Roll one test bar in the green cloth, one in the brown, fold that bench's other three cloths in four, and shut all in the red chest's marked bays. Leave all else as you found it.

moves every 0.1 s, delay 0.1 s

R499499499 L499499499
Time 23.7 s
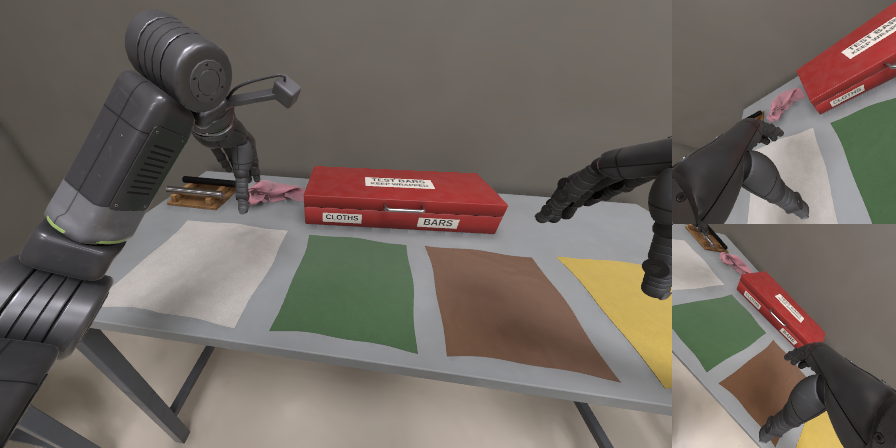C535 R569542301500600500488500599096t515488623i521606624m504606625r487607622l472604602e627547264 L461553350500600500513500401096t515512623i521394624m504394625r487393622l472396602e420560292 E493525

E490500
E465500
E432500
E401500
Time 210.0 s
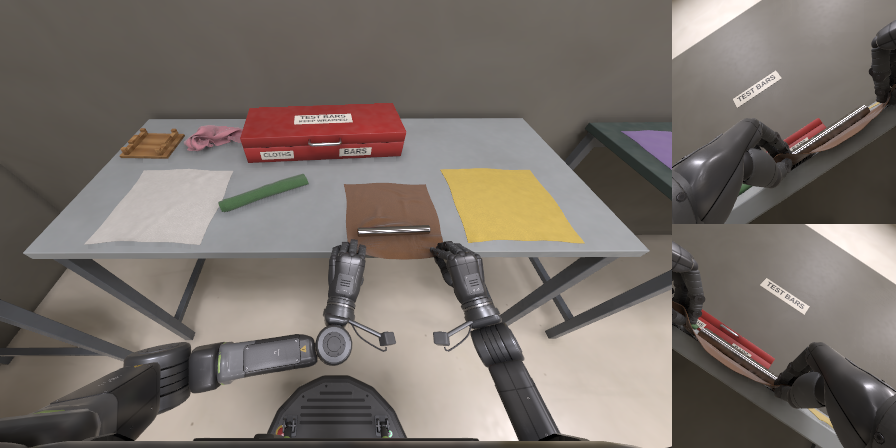C550 R561631335481547586490412546000t513541625i521550626m503551626r487547622l472549610e582625206 L513631335518547586490588454000t515454622i522443625m504446624r488448622l472446610e423624267 E500549

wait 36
Rt504524490
hold
hold
hold
hold
hold
R499499501 L499499501499500500500
R499496503497500499500 L499497502497500500500
R500493505494500499500 L499495504495500501500
R500489508491500498500 L499491507491500502500
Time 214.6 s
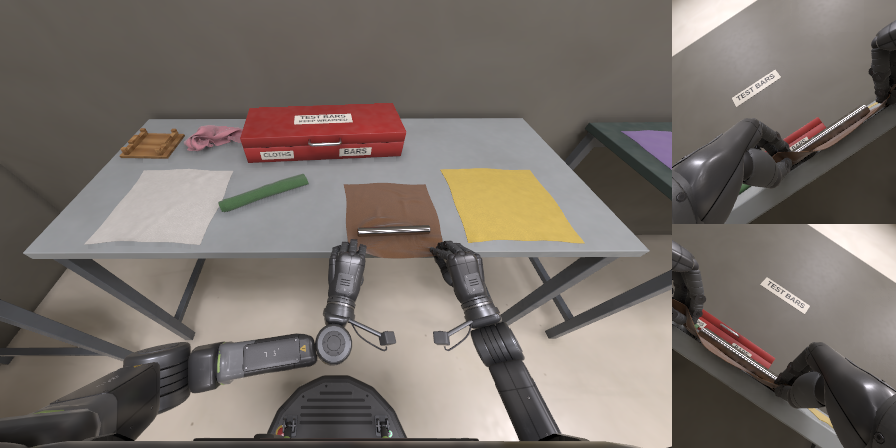C550 R561630335481548586489412547000t514541625i521550626m503551626r487547622l472549610e583624207 L513630335518549585490587452000t515454621i522443625m504446624r488448622l472446610e423624267 E500549

R500487510488500497500 L499489509488500502500e499495510
R500487512486501497500 L499488510486500503500
R500488513486501497500 L498489511486500503500
R499488513486499497500e545474536 L498490511486501503500
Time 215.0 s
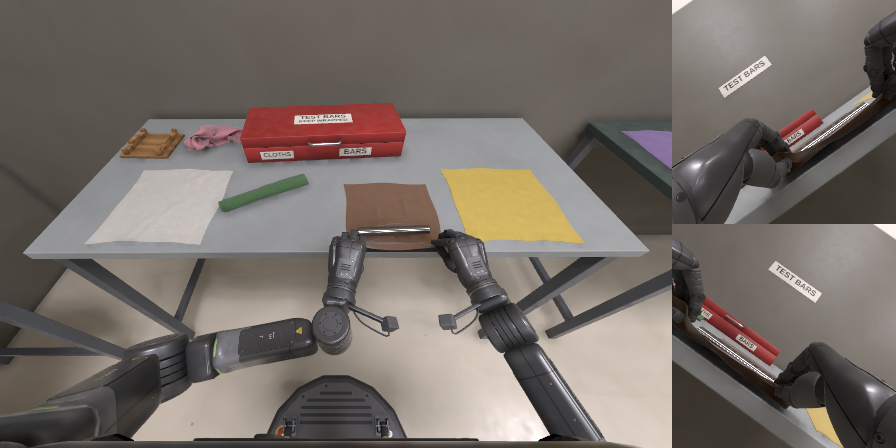C550 R561626339484563576487422561000t514541625i521550626m503551626r487547622l472549610e598619214 L512627338516563576487578439000t515454621i522443625m504446624r488448622l472446610e423622271 E500549

R499489513486499497500e544469540 L498491512486501503500
R500491514485499496500e537467542 L498492513485501503500
R500492515484498496500 L498492514485502503500
R500493515484498496500 L498493514485502504500i498512496
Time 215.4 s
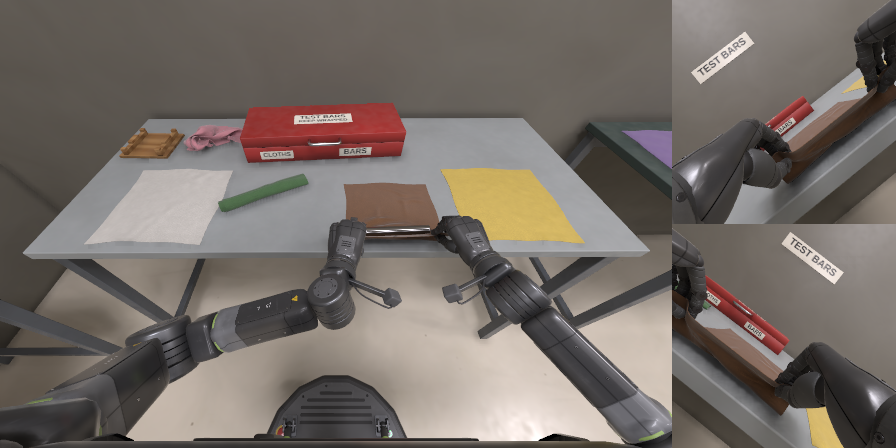C550 R561622344486578561483437576000t514542625i521550626m503551626r487547622l472549610e615607231 L512624342513578561483562423000t515454621i522443625m504446624r488448622l472446610e425619277 E500549

R500495515485499496500 L499495514484502504500
R500497515485499496500 L499497514484501504500
R500498515485499496500 L499498514485501503500
R500499514485498496500 L499500513485501503500
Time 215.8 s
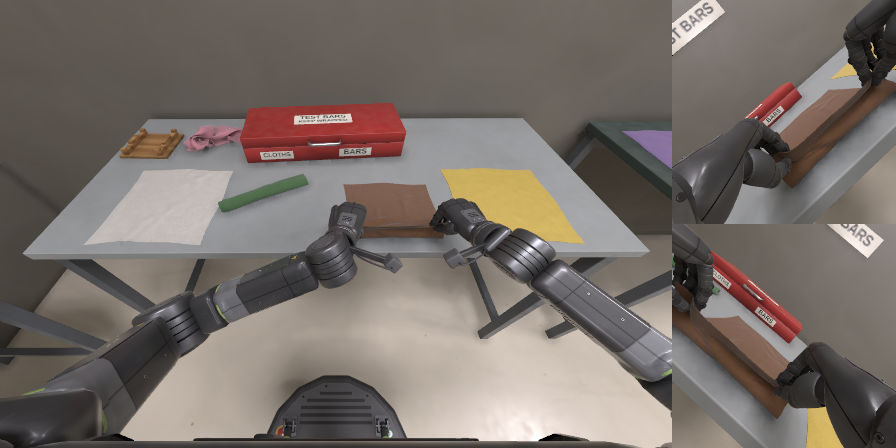C550 R562621349490591541478458588000t514542625i521551626m503551626r487547622l472549610e622596248 L512622347510591540478541412000t515454621i522443626m504446624r488448622l472446610e428613286 E500549

R499500514485499496500 L499501513485501504500
R498501513485499496500 L498501513486500504500e511484518
R498502513486499496500 L498502512486500504500
R498504513486500496500 L498503511485500504500
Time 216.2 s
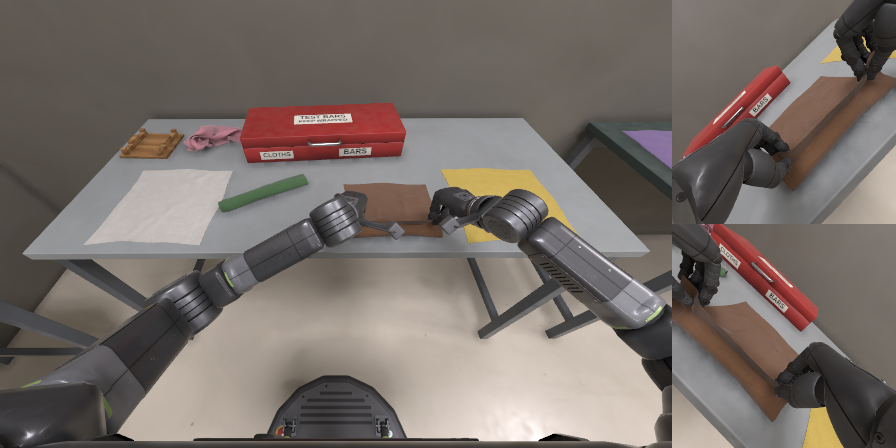C551 R562622354495598519475481595000t514542625i521551626m503551626r487547622l472549610e619593262 L512623352505598519475519405000t515454621i522443626m504446624r488448622l472446610e433607293 E500549

R498506512485500496500 L499505510485500504500
R499507511485500496500 L498507510485500504500
R499508509486500496500 L498508509485500504500
R498507507489500496500 L498506507489499504500
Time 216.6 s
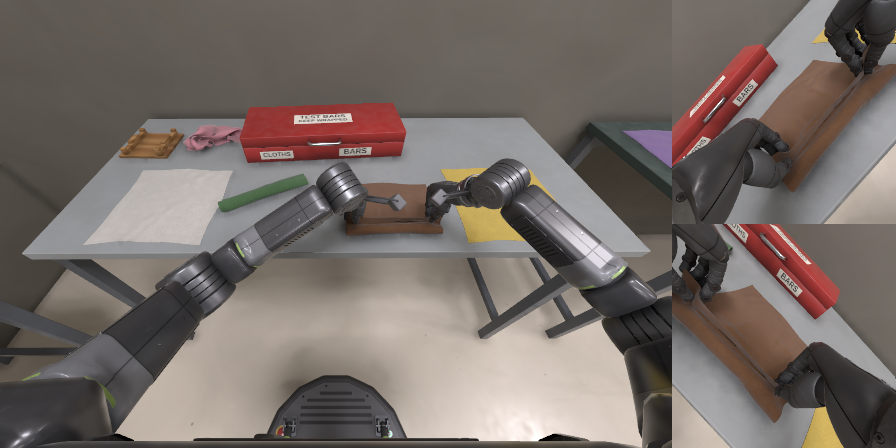C551 R562625358501600496474504597000t514542625i521551626m503551626r487547622l472549610e612593274 L512625356500600496474496404000t515454621i522443626m504446624r488448622l472446610e439601298 E500549

R498505505492500497500 L498504504493499503500
L498503501496499501500
hold
R500499499500500500500
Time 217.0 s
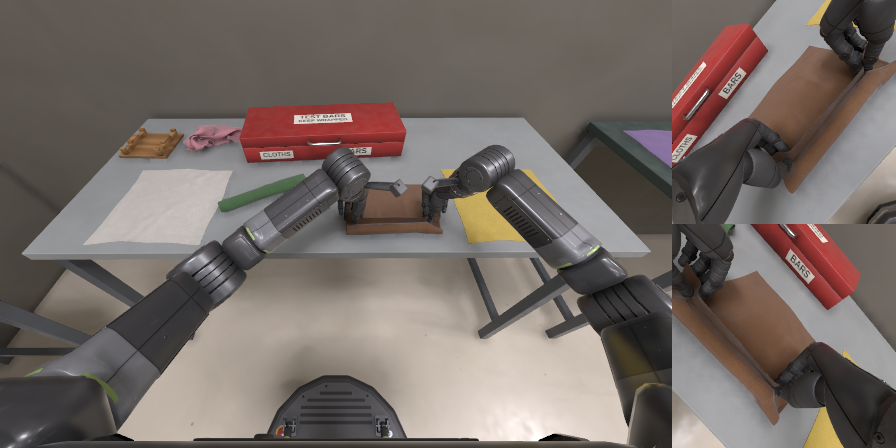C551 R562627360505598483475518595000t514542625i521551626m503551626r487547622l472549610e607592281 L512627357496598483475482405000t515453621i522443626m504446624r488448622l472446610e444598300 E500549

L497500500501500501500
hold
hold
hold
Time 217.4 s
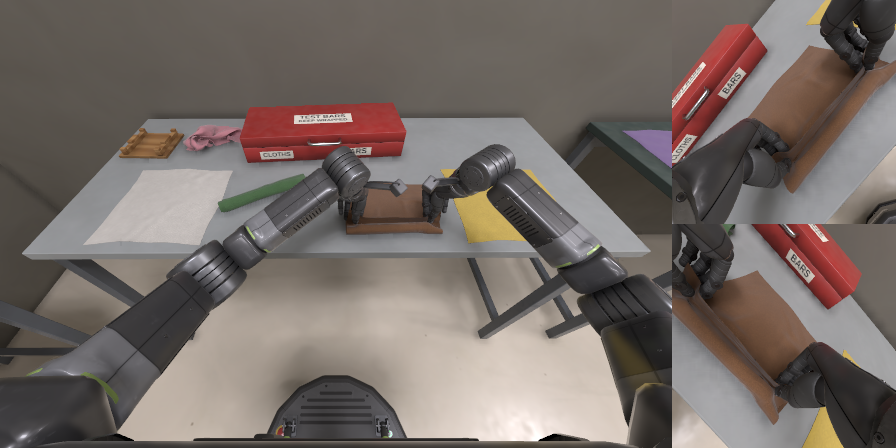C551 R562627360504598482474518595000t514542625i521551626m503551626r487547622l472549610e607592281 L512627357496598483474482405000t515453621i522443626m504446624r488448622l472446610e444598300 E500549

hold
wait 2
R499500500
hold
hold
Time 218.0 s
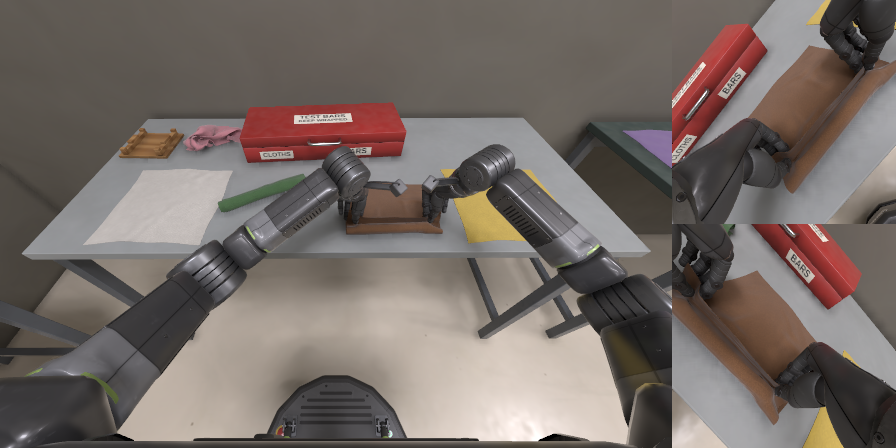C551 R562627360504598482474518595000t514542625i521551626m503551626r487547622l472549610e607592281 L512627357496598483474482405000t515453621i522443626m504446624r488448622l472446610e444598300 E500549

hold
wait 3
R499499501503500500500 L498500502503499500500
R498499503506500501500t503520492i499487495m501494497l500501500 L499499505505499500500t502491496i499511496m501501499r500499500
R498499505508499502500t502507496i500497498m501500498r500506500l499505500 L499499507507500499500t501502500i499503498m500497500r500494500l500494500
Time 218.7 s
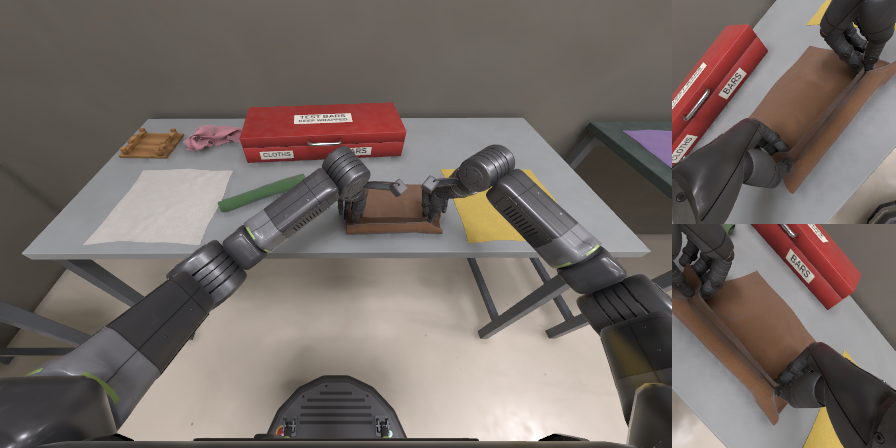C551 R562627360504599484474517595000t514542625i521551626m503551626r487547622l472549610e607592281 L512627358496599484475484405000t515453621i522443626m504446624r488448622l472446610e444598300 E500549

R498498506509499502500t501502499i499500499m501501499r500505500l501505500 L500499508509500498500t500510502i499499499m500496501r500493500l501494500
R497498506508500502500t500494500i499508500m500507500r500508500l500512501 L500499508508499498500t500517503i499492500m500490502r500491500l501492500
R497498505507500502500t501500500i499505500m500502500r500502500l501503500 L500498507507499498500t500513503i500495500m500496501r500495500
R497498506507500502500t502494499i500512499m500506500r500506500l500505499 L501498506507500499500t500511501i500492500m500493500r500492500l500493500
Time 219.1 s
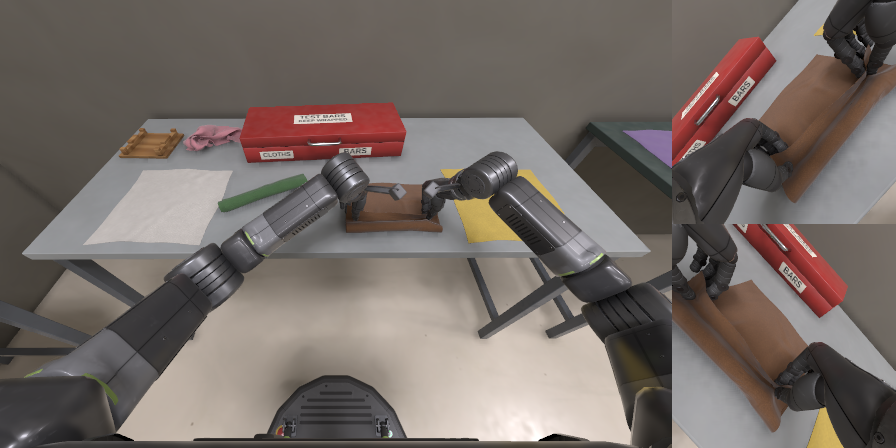C551 R561627363502600495474505596000t514539625i521552626m504554625r487553622l472556610e609593278 L512627362498600495475495403007t515463623i521441625m504441625r488441622l473440610e442599300 E500549

R498498506506500501500t500498500i500503500m500501500r500503500l500500499 L501498505506500499500t500503500i500498500m500498500r500496500
R498498506506500501500t500493500i500505500m500506500r500508500l500507500 L500498505506500498500t500506500i500493500m500493500r500492500l500492500
R498498506506500502500t500497500i500501500m500503500r500504500l500504500 L499499505506500498500t500502500i500498500m500497500r500497500l500496500
R498498505505500502500t500492500i500507500m500508500r500508500l500509500 L499499505505500498500t500507500i500493500m500493500r500493500l500492500
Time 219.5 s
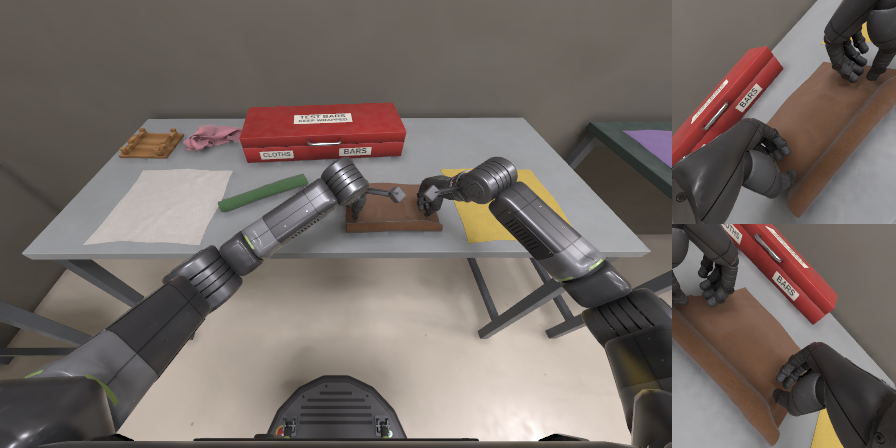C551 R560627367500600504473496596010t515535624i521560626m504558625r487559622l472560609e609595276 L513626365500600504475504403023t515472624i521434625m504434625r488434622l473432610e441600299 E500549

R499499505505500501500t500498500i500501500m500502500r500501500l500502500 L500498505505500498500t500503500i500498500m500498500r500498500l500498500
R499499505505500501500t500494500i500505500m500506500r500506500l500506500 L499498506505500499500t500507500i500493500m500493500r500493500l500493499
R499498505505500501500t500498500i500502500m500502500r500502500l500501500 L499499505505500499500t500503500i500498500m500498500r500498500l500498499
R499498505505500501500t500493500i500507500m500507500r500507500l500507500 L499499504505500499500t500507500i500493500m500493500r500493500l500493500
